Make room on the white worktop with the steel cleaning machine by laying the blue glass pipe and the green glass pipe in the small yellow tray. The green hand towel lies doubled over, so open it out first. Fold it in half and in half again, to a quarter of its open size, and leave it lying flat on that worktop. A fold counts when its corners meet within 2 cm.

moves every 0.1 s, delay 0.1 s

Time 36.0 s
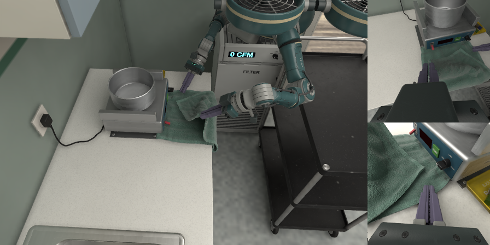C552 R497723465454560434418500557001e549676553 L515685398429567522525495597003e600668411

R505501504500500500507
R502499502e498498503
R501497501500500500539
R500490499500498500500
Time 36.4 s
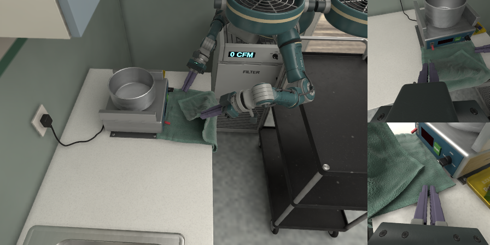C552 R499723467454560434418500557005e550677556 L515685398429567522525495597003e600668411

R499483496499496500500
R498479492498492501500
R497481490497490502500
R497486492497492502500
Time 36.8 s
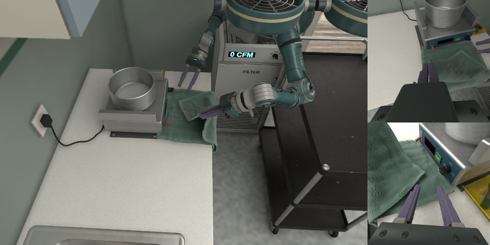C552 R498717465457559431415500553040e547673556 L515685398429567522525495597003e600668411

R498492495498495501500
R500497498
R500499499
hold
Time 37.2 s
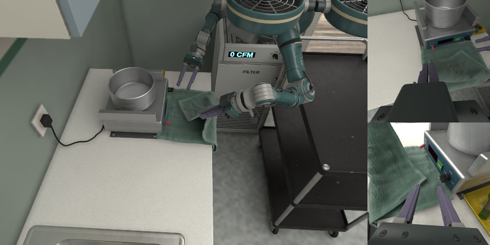C552 R498713463462556426411500546040e544669556 L515685398429567522525495597003e600668411

hold
L500499500
R500499500e498501501 Le500501499
Re497503502 L500499500e499504498
Re496507503 Le498507496
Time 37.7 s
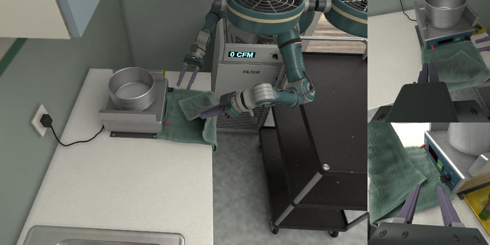C552 R498713463462556426411500546040e544670556 L515685398429567522525495597003e600668411

Re496510504 Le496509496
Re495511504 Le496511495
Re495511504 Le495511495
Re496511503 Le496510495
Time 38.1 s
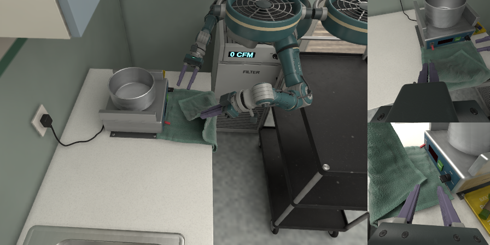C552 R498713463462556426411500546040e543673558 L515685398429567522525495597003e599672409

R500500499e497509502 L500500500e496509496
Re497507502 Le497507497
R500501500
hold
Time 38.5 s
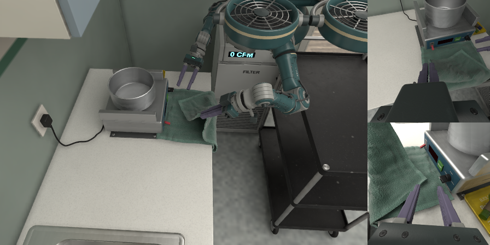C552 R498713463462556426411500546040e541677558 L515685398429567522525495597003e598675408

hold
hold
hold
R500500497500499500497
R500501493500499501496
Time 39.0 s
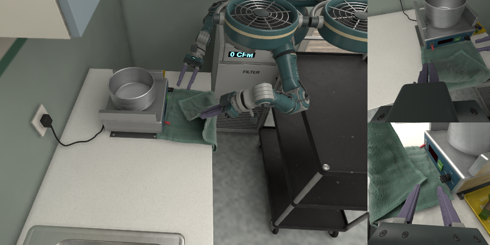C552 R498713463462556426411500546040e541677559 L515685398429567522525495597003e597676407

R498502484501499501500
R498503475502499501500
R497504470502499502500
R497506472502499502500
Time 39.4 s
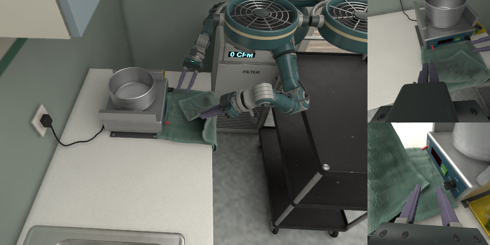C552 R497714456463557427410498544036e541676552 L515685398429567522525495597003e597676407

R496510480
R495512488
R495515494
R496514497
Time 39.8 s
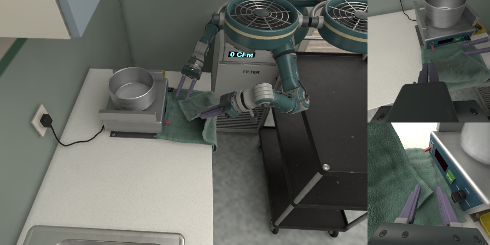C552 R495717449462557427410496544036e544675541 L515685398429567522525495597003e597676407

R497510498
R498506499500500501488
R500502499
R502501500500501500477
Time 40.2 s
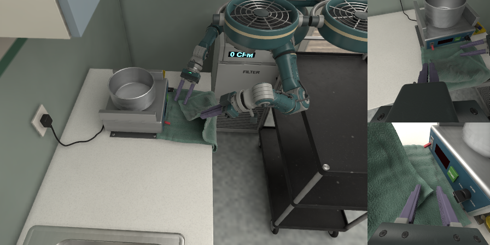C552 R494722447462557427410496543036e546676537 L515685398429567522525495597003e597676407

R503500499
R504501498500500500472
R504500498
R505500498
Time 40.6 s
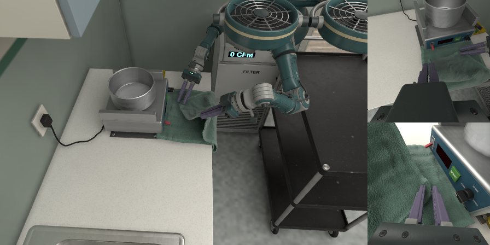C552 R495722447462557427410496544012e546676537 L515685398429567522525495597003e597676407

R505500498
R505500498500500500497
hold
hold
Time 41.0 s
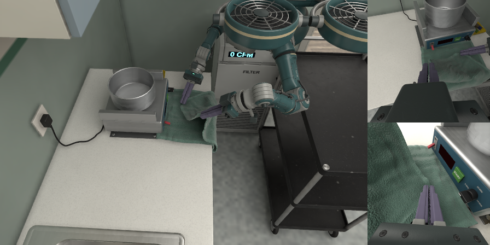C552 R497722446462557427410496544002e546677538 L515685398429567522525495597003e597676407

R500501500
hold
hold
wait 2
R501498500
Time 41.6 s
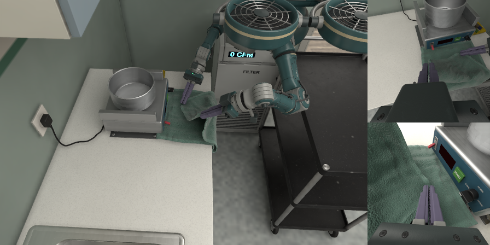C552 R497722446462557427410496544002e546677538 L515685398429567522525495597003e597676407

R502496501
R503490502
R505483504
R506479505
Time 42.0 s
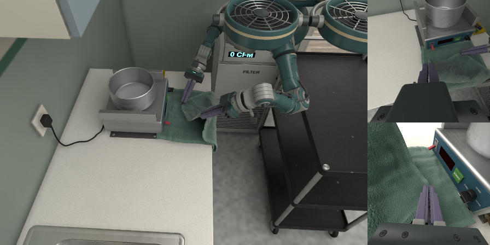C552 R498719447462557427410496544002e546677539 L515685398429567522525495597003e597676407

R506480505
R504486503
R502492501
R501497501
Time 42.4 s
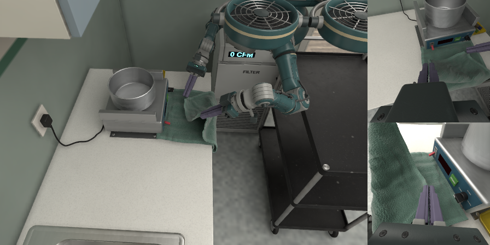C552 R500712448462557427410496544002e543675544 L515685398429567522525495597003e597676407

hold
hold
hold
R502498500500499499500
R504494501500498499500 L501499499500500501500
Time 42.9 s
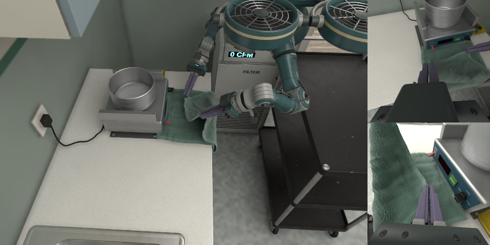C552 R500712449462557427410496544002e543675544 L515685398429567522525495597003e597676407

R510485504500494498500 L503497499500500502500
R516476507499491497500 L506494499500501503500
R520468510499488495500 L507493499501501503500
R522465511499486495500 L508492498501501504500
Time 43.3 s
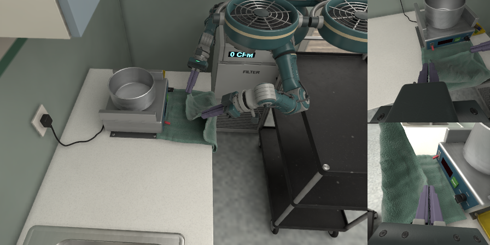C552 R503708450467558425408498539002e541672548 L516684398428566522525495597003e598677408

R523463510499485495500 L508492498501500504500
R524463510498485495500 L508492498501501504500
R524463511498486494500 L507492498501501504500
R524463511498486494500 L507492498501501504500
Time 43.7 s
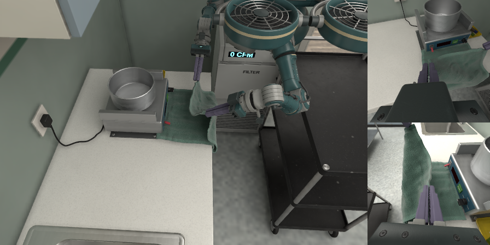C552 R513692454487558419402505520002e537666555 L519680397425561524527496596003e599678409

R523465511499486495500 L507492498501500504500
R520469510499488496500 L507493498501500503500
R513479506499492497500 L505496499500500502500
R507488503499495498500 L502498499500501501500
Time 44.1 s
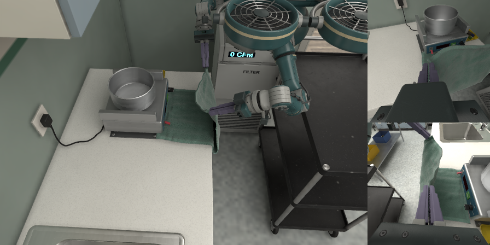C552 R522678459506556418401512502002e536661558 L522677396422557525528496596003e600680410

R503496501
R501499500500499499500 L500499500
hold
hold
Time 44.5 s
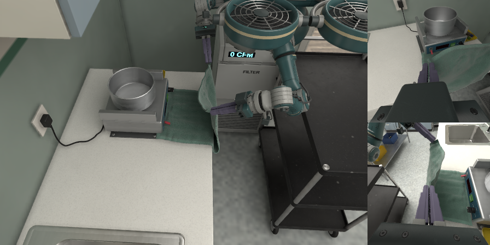C552 R524675460510556418401514497002e536660558 L523677396421556526529496596003e600680410

R500500500
hold
hold
hold
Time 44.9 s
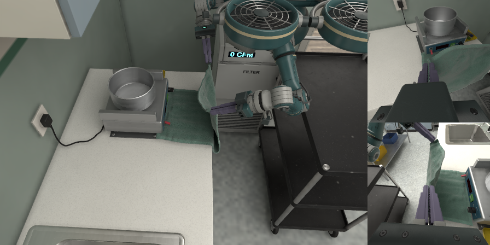C552 R524675459510556418401514497002e536660558 L523677396421556526529496596003e600680410

hold
hold
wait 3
R503500500500499499500 L503501499
R508502499500498498500 L508502499500500501500
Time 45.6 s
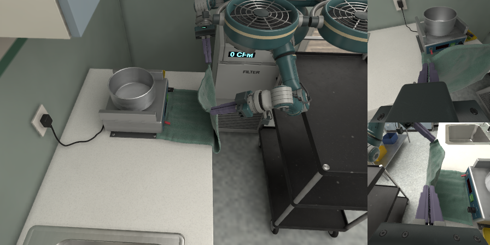C552 R524675459510556418401514497002e536660558 L523677396421556526529496596003e600680410

R519504498500495496500 L520505498500501502500
R530507497499492493500 L533508497499503502500
R539509496499490491500 L542511495499504503500e525508512
R543510496499489490500 L546512495499504503500e536501513
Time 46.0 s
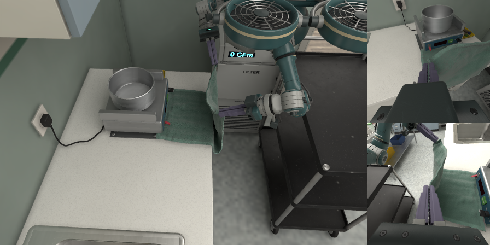C552 R532677459520554418403521490002e536662558 L532679395420554527531498595003e603683412

R545510496500489490500 L548512495500503503500e540496514
R544510497500489491500 L548512495500503503500e531497514
R543512497500489491500 L547515495500503503500e526498515
R540514497501489491500 L546517496500503502500e523497514
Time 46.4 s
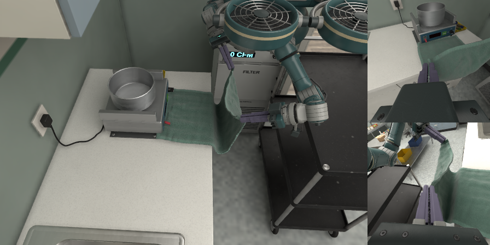C552 R548681457537550422408532477002e538668555 L549683393419551530534499594003e617683418

R540516497501490491500 L547520497500502501500e520498514
R539517498502490492500 L547521497500502501500e515499512
R538518499502491492500 L546522499500502501500e515495510
R537519498502491492500 L545522498e516490508
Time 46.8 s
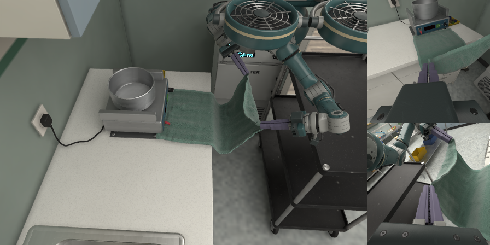C552 R566688456555546430418544464002e540674551 L570692392418548532537500593003e625682423

R536517498502491493500 L543520498500501500500e513488504
R531515498502492494500 L539518498e509488500
R521510499501495496500 L527513499500501500500e507489499
R512506500500497497500 L515508499500501500500e504492498
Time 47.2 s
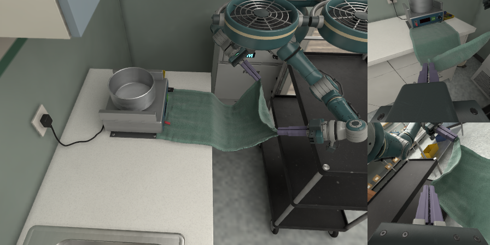C552 R579694455566542438427552457002e544680547 L587699391418547534538500592003e630678426

hold
hold
hold
L500500500
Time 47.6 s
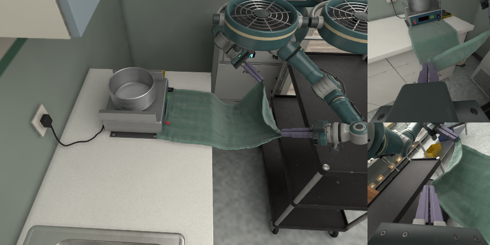C552 R581695455568540439428554455002e545682546 L589700391419547534539501592003e631676425

R500500500
hold
hold
hold
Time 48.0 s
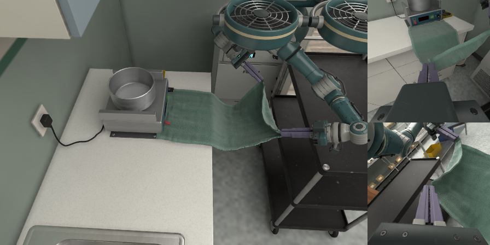C552 R581695455568540439428553455002e545682546 L589700391419547534539500592003e631676425

hold
hold
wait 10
R498500500500501501500 L496500500
R493500501500502502500 L490499501499499500500
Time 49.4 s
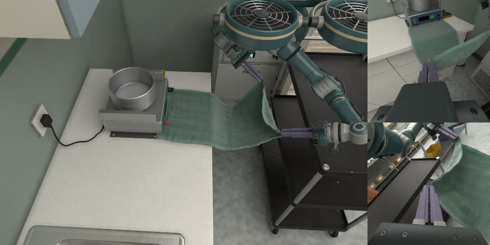C552 R581695455568540439428553455002e545682546 L589700391419547534539500592003e631676425

R482499502500504504500 L477498501496496501500
R472498503499507506500 L463497502494493501500
R464497503498509508500 L452495503493491502500
R460497503498511509500 L447494503492490502500
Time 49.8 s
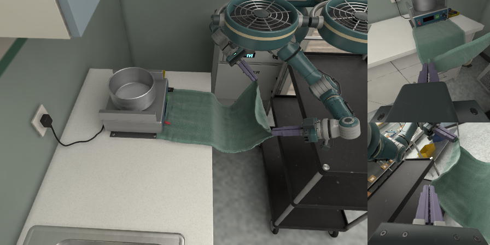C552 R575695456562544435423549459002e544680549 L580700391417548528535505594003e631681429

R458497503498511509500 L446494503491490502500
R458497504498511509500 L446494503492490502500
R458498504499511510500 L445494503492490503500
R458497504499512510500 L446493503492491502500
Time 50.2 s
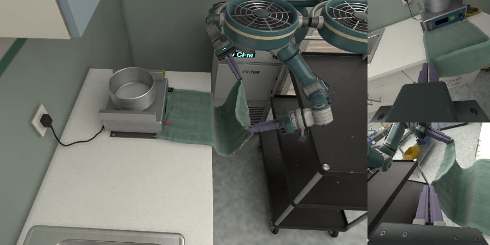C552 R557694457544549425411537472002e541677555 L557697393413549509520517596003e629689434

R456498504500513510500 L446494503494492501500
R454500505501515510500 L446496502497494500500
R451501505502517510500 L446498502500496500500
R450502505503519510500 L446499503502497499500
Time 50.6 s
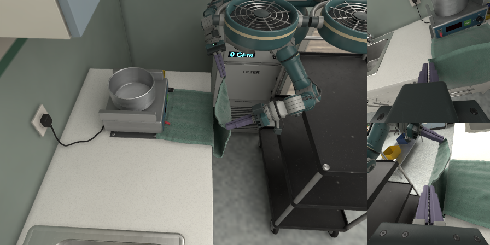C552 R539693459522554419403524490002e539673560 L535695394412548498511524597003e623693432

R450505505503520509500 L448502503503497498500
R452508505504520509500 L449506503503497496500
R455516505505521508500 L453514502503498494500
R460522505505521508500 L457520502503498492500
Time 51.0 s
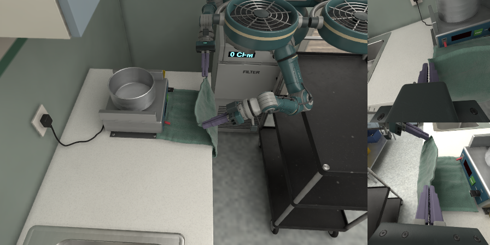C552 R519695461493559420402512517002e538669563 L514697396414551497508520598003e611692422

R464528505505521507500 L461526502504498491500
R466529505505520506500 L464528503504498490500
R471530504504518503500 L471529502504499489500
R476529504503516502500 L477529500503500489500
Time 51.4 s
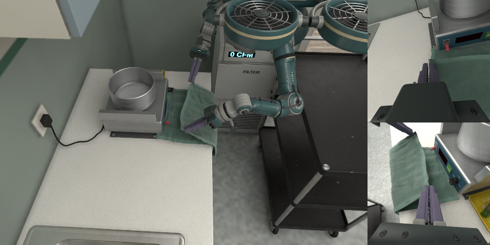C552 R505706463467563429410502544002e538671560 L499706398421561499508513599003e598688414

R481527504502514500500 L483528499503501489500
R485523503501512500500 L487525499503501490500
R489516502501508500500 L492517500503501493500
R494509501500505500500 L496509500
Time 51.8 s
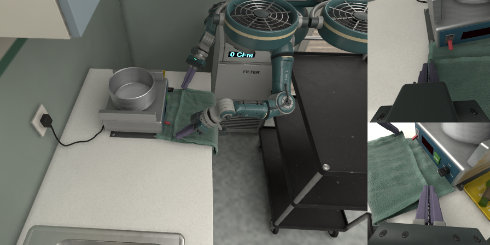C552 R498717465455564438419500559002e541677555 L492717398430572503511507599003e588683411

R497503501 L499504500
L499501500500500499500
R500500500
hold
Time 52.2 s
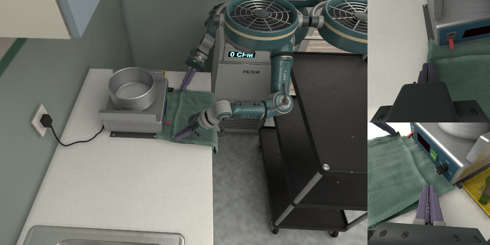C552 R497718465453564439421500561002e542678554 L491718398432573504512506599003e585682410

hold
hold
hold
hold
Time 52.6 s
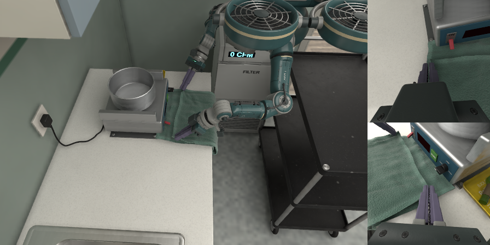C552 R497718465453564439421500561002e542678554 L491718398432573504512506599003e585682410

R499500500500500501500 L499501500
R497501501499500501500 L497501500501501500500
R493502503497501503500 L492502502502503500500
R488502505494501505500 L487502503503506500500
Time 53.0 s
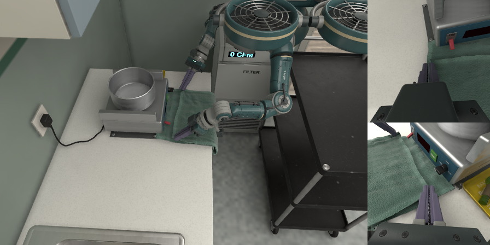C552 R496718465453563439421500561002e542679554 L491719398432573504512506599003e584682410

R485503507492501506500 L483503504504507500500
R484503508492501506500 L481504504504507499500
R485503507493501506500 L481504504503507499500
R485503506494501505500 L482503504503506500500
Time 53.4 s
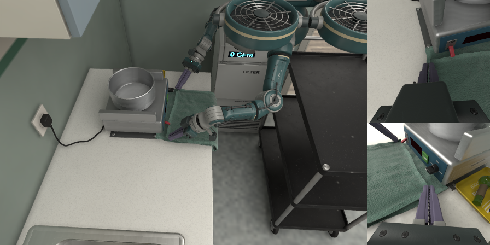C552 R490720468447553433422500562002e544683558 L484720399434573515522500598003e576681411

R485504505496501503500 L484502503502504500500
R485502505498500502500 L486502502
R486502503499500501500 L487502501
R487501503 L488502501
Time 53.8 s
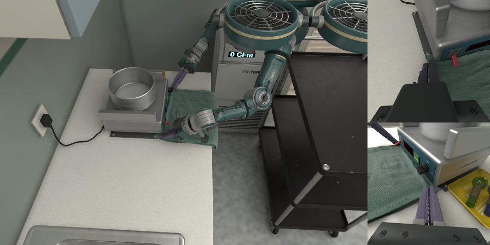C552 R485721469445547431422500562002e545684559 L478721401435573520527498596003e566680414

R491501502 L491501501
L495500500
R495500502
hold
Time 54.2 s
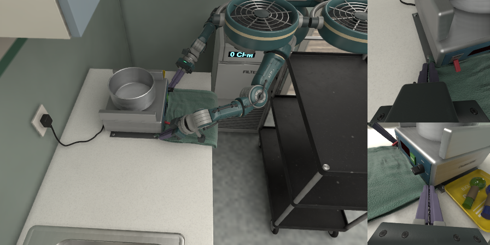C552 R483721470445546430421501562002e544683558 L475722401435573520527498596003e562679416

hold
R498499500500500500500 L498499500500500500500
hold
hold
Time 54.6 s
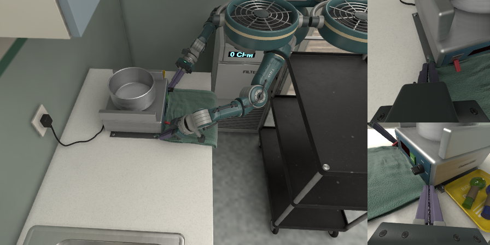C552 R483721470446546430421501562002e544682558 L475722401435574520527498596003e562679416

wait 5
R499499500500500501510
R499499500500500501508
hold
hold
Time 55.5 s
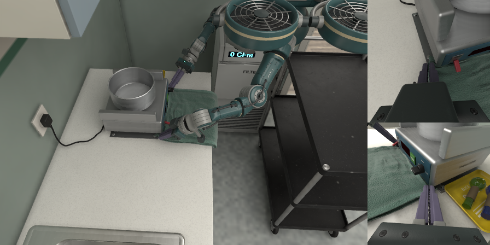C552 R483721470446546430421501561002e544683559 L475721401435574520527498596003e562679416

R496499502500501500507
R496499503
R497498503501501500512
R496497505
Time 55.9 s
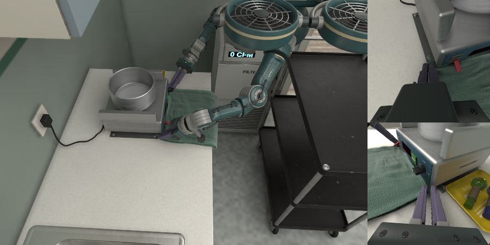C552 R484721469446546429421501561012e544683558 L475721401435574520527498596003e562679416

R495496508501502501506
R497494509
R506493505
R509492504501501499500
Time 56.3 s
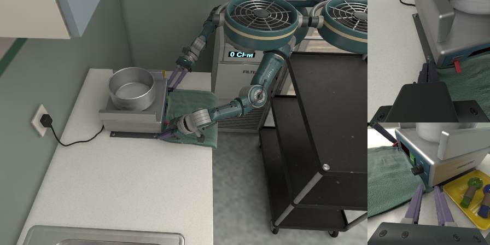C552 R483720471445547430421500562025e544683560 L475721401435574520527498596003e562679416

R510492504502503497505 L498500500501501501500
R512494501505508493500 L496499500501501502500
R515496497508514489500 L495499500502502502500
R518497494511519487500 L494499499502502502500
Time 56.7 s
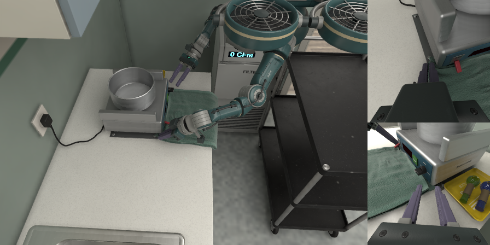C552 R487717473444551435425502566030e544683562 L474721401435573521528497596003e561678416

R520497494513521485500e497486460 L494499499502502502500
R520497495513520485500e496476458
R519498496512519486503e497469459 L498500500501501501500
R515499497509515490500e499473468
